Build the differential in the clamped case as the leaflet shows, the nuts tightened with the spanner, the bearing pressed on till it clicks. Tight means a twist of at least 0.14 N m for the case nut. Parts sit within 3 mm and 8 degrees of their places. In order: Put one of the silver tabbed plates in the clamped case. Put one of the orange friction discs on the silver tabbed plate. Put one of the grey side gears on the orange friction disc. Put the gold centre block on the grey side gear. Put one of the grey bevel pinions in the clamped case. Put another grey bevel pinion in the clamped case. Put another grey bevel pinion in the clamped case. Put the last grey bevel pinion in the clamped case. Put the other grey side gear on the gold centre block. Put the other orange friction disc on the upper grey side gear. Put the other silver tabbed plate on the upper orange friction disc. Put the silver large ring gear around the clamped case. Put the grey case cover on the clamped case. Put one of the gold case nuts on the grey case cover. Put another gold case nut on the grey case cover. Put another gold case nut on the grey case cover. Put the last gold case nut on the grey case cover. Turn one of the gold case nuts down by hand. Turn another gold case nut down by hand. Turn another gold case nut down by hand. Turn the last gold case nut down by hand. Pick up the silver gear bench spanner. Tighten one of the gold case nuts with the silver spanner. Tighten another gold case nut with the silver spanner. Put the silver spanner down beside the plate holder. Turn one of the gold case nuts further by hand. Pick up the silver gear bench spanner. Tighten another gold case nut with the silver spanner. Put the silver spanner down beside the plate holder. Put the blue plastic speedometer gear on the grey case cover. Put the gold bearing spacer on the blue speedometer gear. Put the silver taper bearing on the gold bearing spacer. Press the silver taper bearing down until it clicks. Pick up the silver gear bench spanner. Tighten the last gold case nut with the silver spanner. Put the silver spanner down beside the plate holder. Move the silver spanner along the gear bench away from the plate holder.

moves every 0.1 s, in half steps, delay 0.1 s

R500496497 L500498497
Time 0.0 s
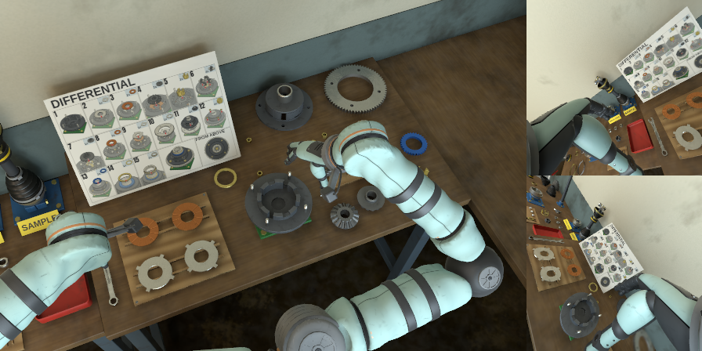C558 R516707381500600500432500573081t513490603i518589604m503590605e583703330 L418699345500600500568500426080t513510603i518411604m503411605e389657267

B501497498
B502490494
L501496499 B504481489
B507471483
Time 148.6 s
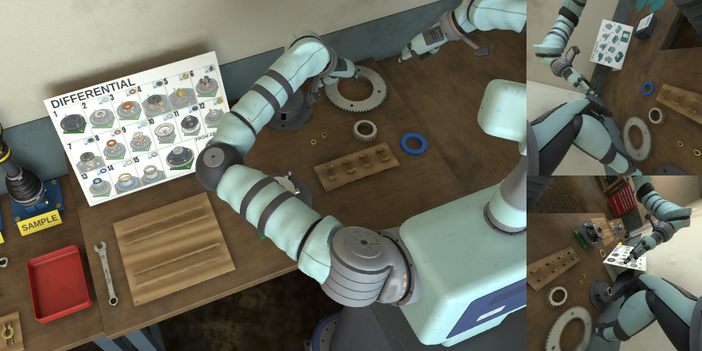C558 R585726471491594533403499475028t513512605i512567605m505537562e678684435 L538727454493594533403501475060t512510603i513411604m505463563e475698379

R500534497e501552510 L499534496500500500500e494544511
R502538496e502556511 L499536496e494546511
R500538497e501556510 L500538497e494546511
R499532499e499548511 L501534499e494542511
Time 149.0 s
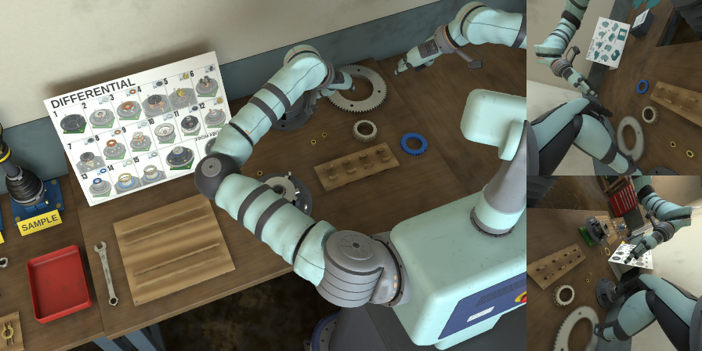C558 R585736471491594533403499475028t513512605i512567605m505537562e678695437 L538736454493594533403501475060t512510603i513411604m505463563e473708381

R499534499e499550511 L500534497e492542512
R500536497e501554513 L499536499e492546512
R500536497e501554513 L499536499e492546512
R500538497e501554513 L500538497e492546512
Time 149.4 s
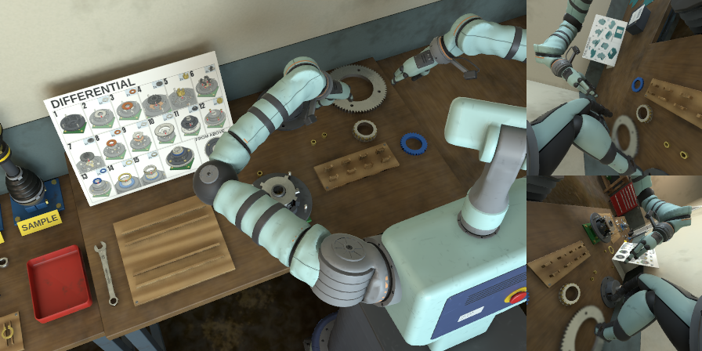C558 R585744472491594533403499475028t513512605i512567605m505537562e679706439 L538744454493594533403501475060t512510603i513411604m505463563e471718383

R500536497e501552513 L502536496e491544514
R499536496e501554513 L500536497e491546514
R499534496e501554513 L499534496e491546514
R500530497e501552513 L499530496e491542514
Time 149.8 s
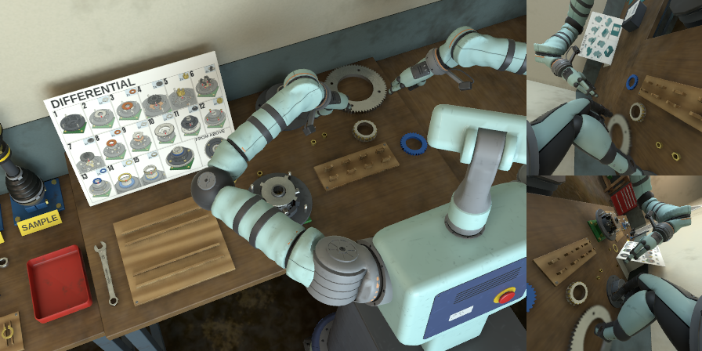C558 R585753471491594533403499475028t513512605i512567605m505537562e680717442 L538753454493594533403501475060t512510603i513411604m505463563e468727386

R502522496e501550513 L502524496e491536516
R500510494501500501500e499540511 L502510496501500501500e494526514
Re500522506 L502498496e497510508
R500494494
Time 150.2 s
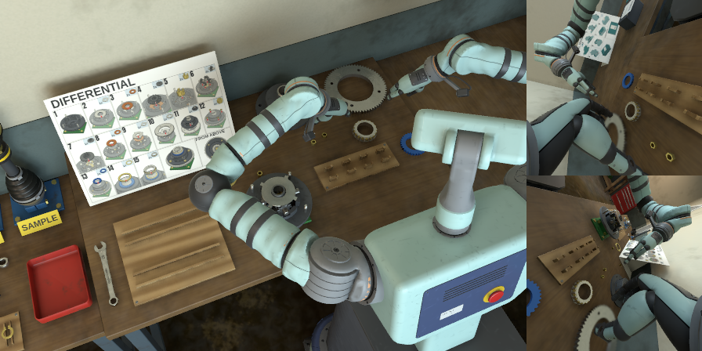C558 R585756471490594533403499475028t513512605i512567605m505537562e680725443 L538756454492594533403501475060t512510603i513411604m505463563e466732388

hold
hold
hold
hold
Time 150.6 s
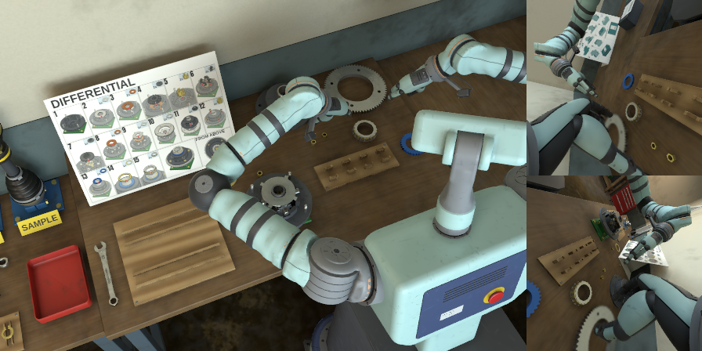C558 R585756471490594533403499475028t513512605i512567605m505537562e680725443 L539756453492594533403501475060t512510603i513411604m505463563e466732388

Le497486497
Le495470494
hold
Le499490499
